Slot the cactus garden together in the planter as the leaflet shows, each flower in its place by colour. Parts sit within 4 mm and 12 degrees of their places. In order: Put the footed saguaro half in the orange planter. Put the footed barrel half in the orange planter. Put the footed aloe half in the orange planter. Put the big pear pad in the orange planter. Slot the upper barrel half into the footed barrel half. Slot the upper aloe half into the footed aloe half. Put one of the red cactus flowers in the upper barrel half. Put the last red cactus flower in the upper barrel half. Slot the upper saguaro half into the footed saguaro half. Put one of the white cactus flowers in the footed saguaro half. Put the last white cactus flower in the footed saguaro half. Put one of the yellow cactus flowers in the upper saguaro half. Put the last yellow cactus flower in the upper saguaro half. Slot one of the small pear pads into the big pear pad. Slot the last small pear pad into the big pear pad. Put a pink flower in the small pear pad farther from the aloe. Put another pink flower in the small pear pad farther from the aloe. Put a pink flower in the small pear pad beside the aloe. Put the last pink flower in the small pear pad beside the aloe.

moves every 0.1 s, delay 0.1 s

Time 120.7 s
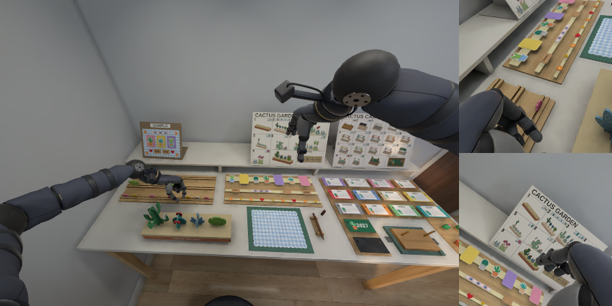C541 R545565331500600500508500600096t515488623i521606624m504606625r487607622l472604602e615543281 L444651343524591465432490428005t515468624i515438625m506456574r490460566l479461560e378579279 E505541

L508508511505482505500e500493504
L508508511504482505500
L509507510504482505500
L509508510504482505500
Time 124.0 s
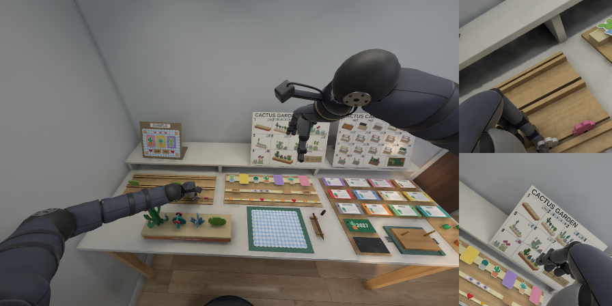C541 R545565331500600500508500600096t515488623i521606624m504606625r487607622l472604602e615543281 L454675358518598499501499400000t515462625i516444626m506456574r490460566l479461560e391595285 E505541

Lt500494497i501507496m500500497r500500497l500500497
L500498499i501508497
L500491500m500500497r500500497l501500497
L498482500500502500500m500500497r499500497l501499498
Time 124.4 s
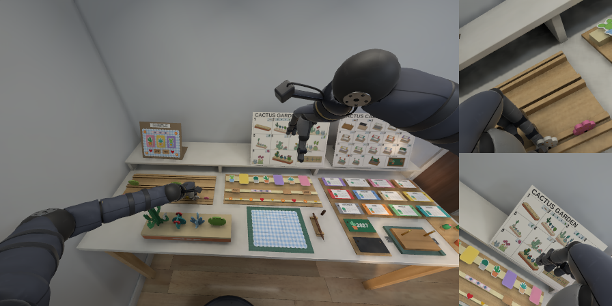C541 R545565331500600500508500600096t515488623i521606624m504606625r487607622l472604602e615543281 L454674358518598499501499400000t515460623i516445625m506456571r491460563l479461557e390594285 E505541

L494474500500506500500t501494498i501506498m500500497l501499498e487479500
L489472499500511500500t501496499i501503499m500500497r500500497l500499498
L485474498500516499500t500497499i500502499m500500497r500499498
L483478497500518499500m500500499r500499499
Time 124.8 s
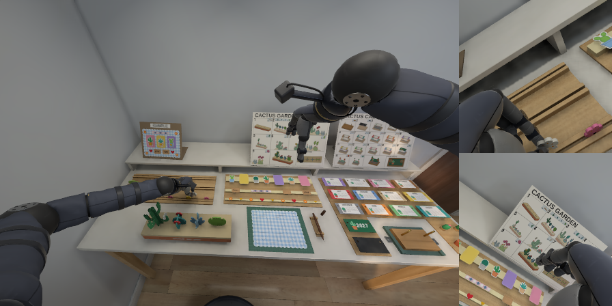C541 R545566331500600500508500600096t515488623i521606624m504606625r487607622l472604602e615543281 L451664358517598497489499401000t515461623i517446625m506456568r490460560l479460554e385587284 E505541

L481479498501518499500
L480481497501518500500r500500501l500500501
L479482496500518500500
L480482495500518500500
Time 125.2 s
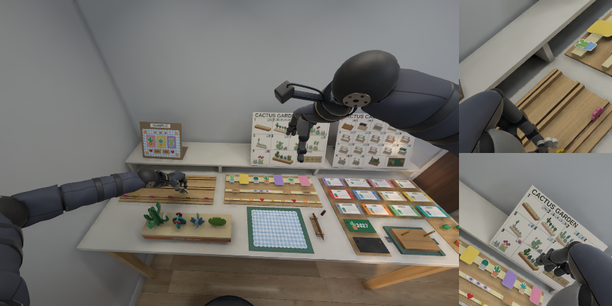C541 R545566331500600500508500600096t515488623i521606624m504606625r487607622l472604602e616543281 L443656356516598494463500407000t515461623i516445625m506456567r490459560l479460554e379576282 E505541

L480482494501518499500
L480483492500519499500
L479484491500519500500
L480485489501519500500
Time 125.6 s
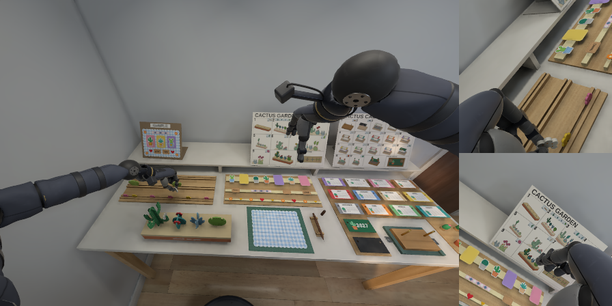C541 R545566331500600500508500600096t515488623i521606624m504606625r487607622l472604602e615543281 L433648354515598490439501420000t515461623i516445625m506456567r490459560l479460555e374571277 E505541

L481486488501519499500
L482486486500518499500
L483487484500518500500t501496499
L483488482500519500500i501504499e495492493
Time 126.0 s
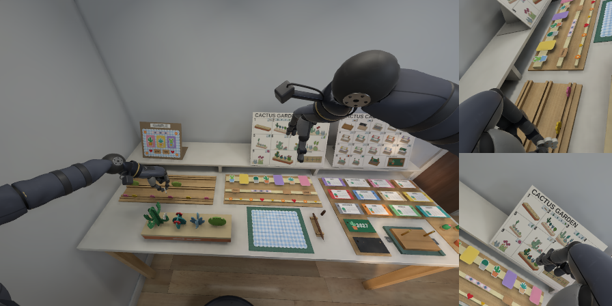C541 R545566331500600500508500600096t515488623i521606624m504606625r487607622l472604602e615543281 L425642348512598488420503440000t515461623i516445625m506456567r490459560l479460555e371570273 E505541

L484489480500519500500t501495499i501505499m500500499r500499499l500500499
L485490479501518500500t501494498i501506498r500499498
L487493478500518500500m500500498l500499498
L488495477500518499500
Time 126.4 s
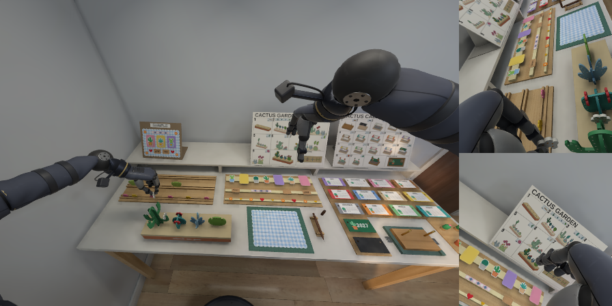C541 R545565331500600500508500600096t515488623i521606624m504606625r487607622l472604602e615543281 L418637339509599486407503464000t515460624i516445625m506456567r490458559l478460554e369567269 E505541

L489498475500518499500m500500498r499499499
L490504475500516500500
L491512477500513500500t501496499i501504499
L494517483500509500500
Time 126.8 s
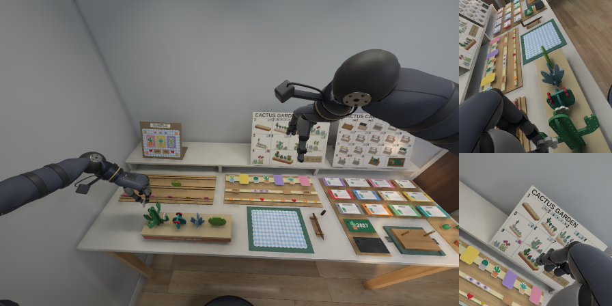C541 R545565331500600500508500600096t515488623i521606624m504606625r487607622l472604602e615543281 L413637329506599485401504488000t515460623i516445625m506456565r490457558l478459553e367566265 E505541

L497517492t500497499i500503499m500500502r500501501l501501501
L500513498
L500506500m500500503r500501502l501501502
Lt501497499
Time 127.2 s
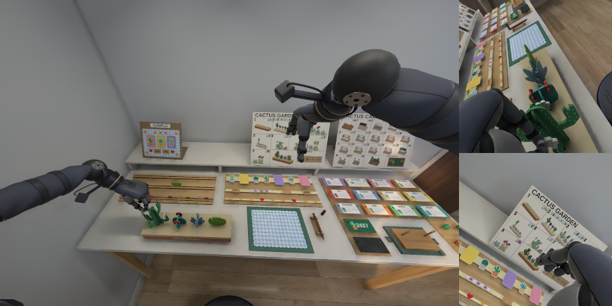C541 R545565331500600500508500600096t515488623i521606624m504606625r487607622l472604602e615543280 L412644325505599485400504494000t515461623i516445625m507456566r490458559l479460553e367567265 E505541

hold
hold
L499504500498501498500
L499507501497502496500
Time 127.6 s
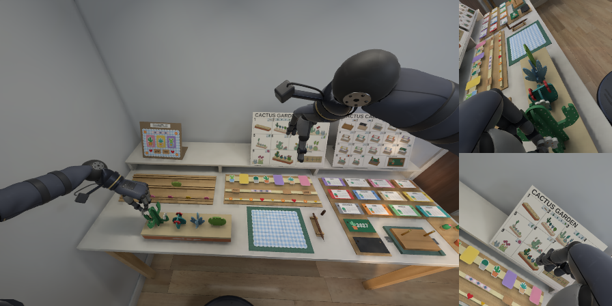C541 R545565331500600500508500600096t515488623i521606624m504606625r487607622l472604602e615543281 L412644325505599484400504494000t516461624i516445625m507456568r490459560l479460555e367568265 E505541

L500507501498502496500
L500505501
L500505500
L500506499
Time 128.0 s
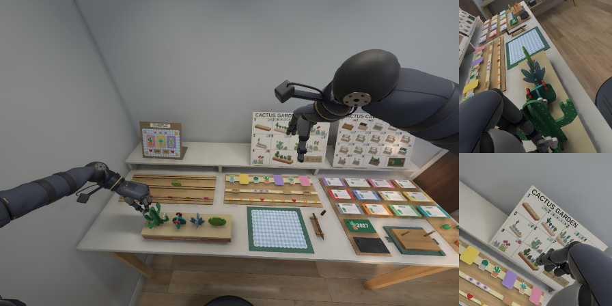C541 R545565331500600500508500600096t515488623i521606624m504606625r487607622l472604602e615543280 L412647325509598482400509496000t516461624i516445625m507456568r490459560l479460555e369570267 E505541

hold
hold
hold
L499501500
L499503500
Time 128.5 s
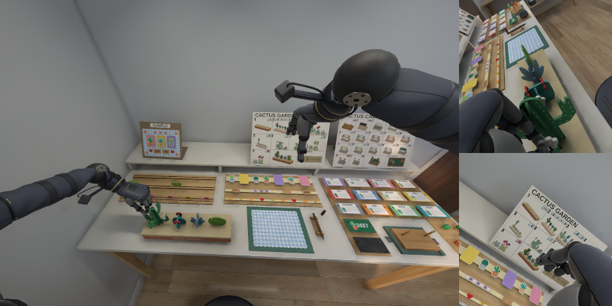C541 R545565331500600500508500600096t515488623i521606624m504606625r487607622l472604602e615543280 L412648325509598482400509496000t516461624i516445625m507456568r490459560l479460555e369570267 E505541

L500506500
L500507500
L500505500
L500503500
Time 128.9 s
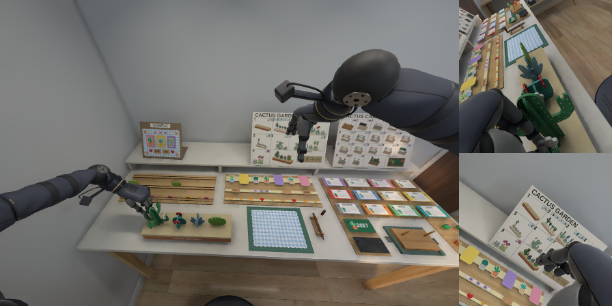C541 R545565331500600500508500600096t515488623i521606624m504606625r487607622l472604602e615543281 L412650325509598482400509496000t516461624i516445625m507456568r490459560l479460555e369571268 E505541

L500502500
hold
hold
Lt500498500i500502500
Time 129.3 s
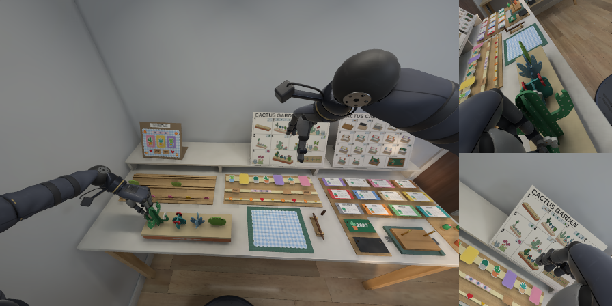C541 R545565331500600500508500600096t515488623i521606624m504606625r487607622l472604602e615543281 L412651325509598482400509496000t516461624i516445625m507456568r490459560l479460555e369572268 E505541

Lt500499500i500501500
Lt500501500i500499500
Lt500502500i500498500
Lt500504500i499496500
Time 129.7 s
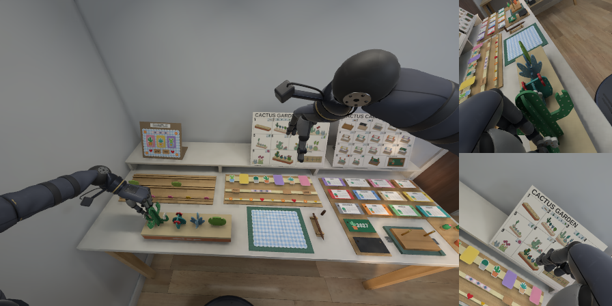C541 R545565331500600500508500600096t515488623i521606624m504606625r487607622l472604602e615543281 L412651325509598482400509496000t515461624i516444626m507456568r490459560l479460555e369572268 E505541

hold
Lt500503500i499496500m500500502r500500502l500500501
Lt500503500m500501503l500500502
Lm500501504r500500503l500500503
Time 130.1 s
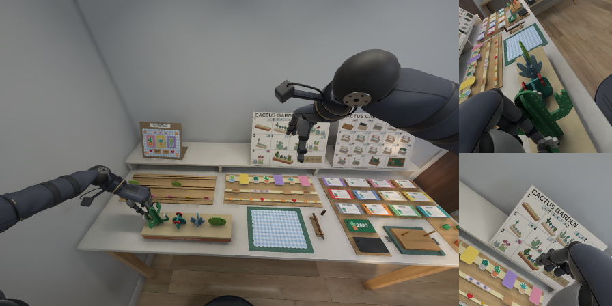C541 R545565331500600500508500600096t515488623i521606624m504606625r487607622l472604602e615543281 L412651325509598482400509496002t515465624i516441626m507456568r490459560l479460555e369572268 E505541

Lm500501504l500500502
L501499500i500499500m500500502r500500502l500500502
L501493500m500500502r500500502
L500487501500499500500
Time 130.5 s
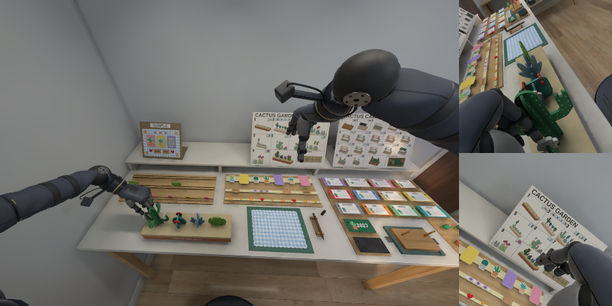C541 R545565331500600500508500600096t515488623i521606624m504606625r487607622l472604602e615543281 L412651325509598482400509496004t515467624i515439626m507457573r490459563l478460558e369572268 E505541

L500482506500496500500t500501501l501500501
L501480513500492501500r500501501
L502487518499487501500e500493503
L503496521499483501500l500501501
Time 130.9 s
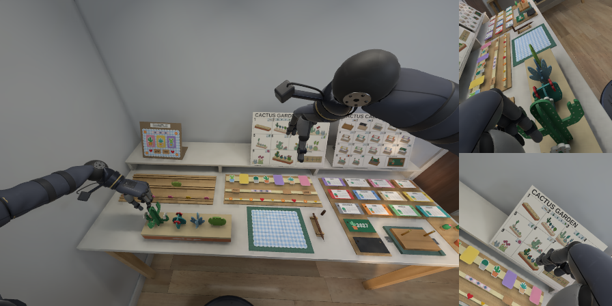C541 R545565331500600500508500600096t515488623i521606624m504606625r487607622l472604602e615543281 L412644328510598483401508490005t515468625i516439626m507457574r490459565l479460559e368570267 E505541

L504501522499482501500
L504503520499482501500
L505505519500482501500
L507505518500482501500
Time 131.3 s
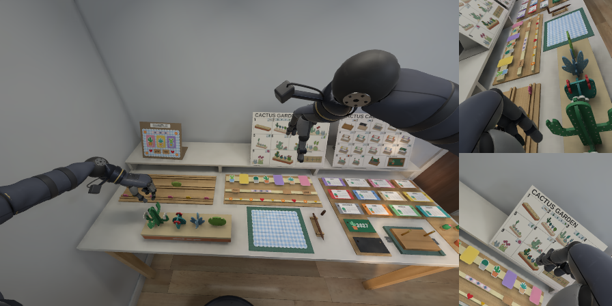C541 R545565331500600500508500600096t515488623i521606624m504606625r487607622l472604602e615543280 L414644337513598483407506464006t515468625i516439626m507457574r490460566l478461560e369569269 E505541

L509506518500481501500
L509507517500481501500
L510508516500482501500
L512509515500482501500
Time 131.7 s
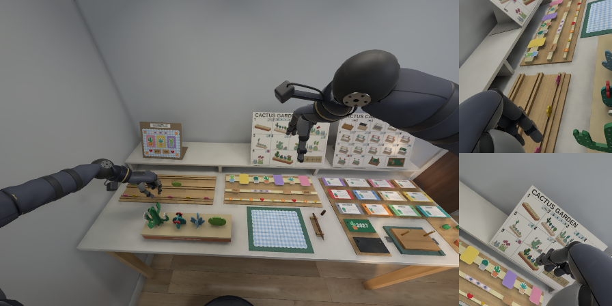C541 R545565331500600500508500600096t515488623i521606624m504606625r487607622l472604602e615543281 L417647345516598486420504440006t515468625i516439626m507457574r490460566l478461560e370570270 E505541

L513509514499482502500
L514509512499482502500e504496509
L515510510500481501500e504494510
L516510509500481501500
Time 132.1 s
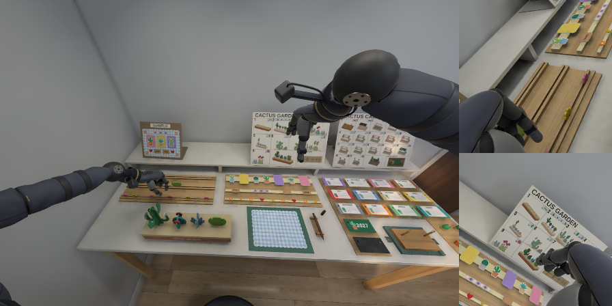C541 R545565331500600500508500600096t515488623i521606624m504606625r487607622l472604602e616543281 L423651352516598489439501421006t515468625i516439626m507457574r490460566l478461560e371570273 E505541

L516509508500482501500
L516509507499483501500
L516510505499483501500e507509508
L517510505499482501500e507516505
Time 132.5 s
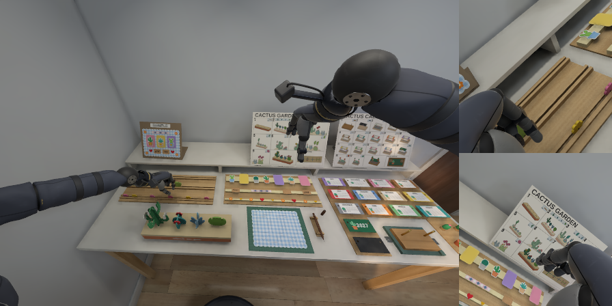C541 R545565331500600500508500600096t515488623i521606624m504606625r487607622l472604602e615543281 L429655355517598493462500407006t515468625i516439626m507457574r490460566l478461560e374568278 E505541

L516511505500481501500e509520506
L517512505500481501500e511520508
L518515505500483501500
L518517505500487501500
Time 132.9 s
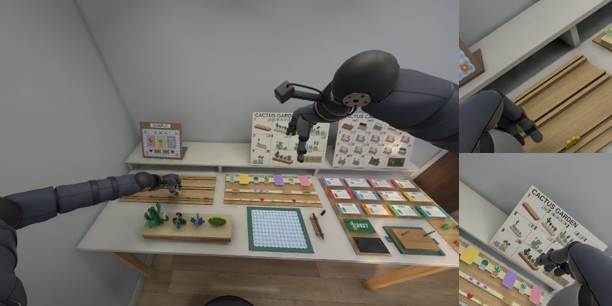C541 R545565331500600500508500600096t515488623i521606624m504606625r487607622l472604602e616543281 L437660357518598496488498401006t515468625i516439626m507457574r490460566l478461560e378576281 E505541

L512518503500492501500
L505517501
L500511499
hold
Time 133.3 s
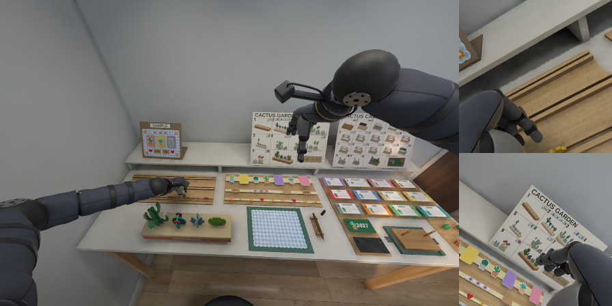C541 R545565331500600500508500600096t515488623i521606624m504606625r487607622l472604602e615543280 L442667359517599498501498400006t515468625i516439626m507457574r490460566l478461560e383583284 E505541

hold
hold
L500508500
L500516500501500499500
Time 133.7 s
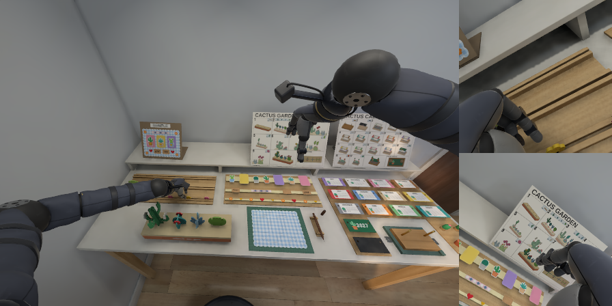C541 R545565331500600500508500600096t515488623i521606624m504606625r487607622l472604602e615543281 L442668359517599499501498400006t515468625i516439626m507457574r490460566l478461560e383584284 E505541

L500517500
L499513500
L501507500
hold
